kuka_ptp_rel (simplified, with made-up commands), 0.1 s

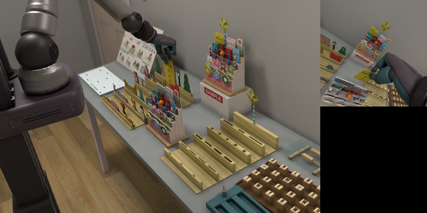R joints -58 46 -35 111 -13 -9 49, 533 225 332, 9 1 -100, 99 9 9, 0, tips 15 39 125, 17 51 126, 7 44 66, -10 41 59, -22 41 54. Torso joints 960. Base. Camera 81 -1037 917, 25 82 -51, 92 -36 -13

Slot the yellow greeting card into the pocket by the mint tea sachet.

PTP_REL {A1 -2.37, A2 1.35, A3 -0.81, A4 -0.19, A5 1.59, A6 0.17, A7 0.74}
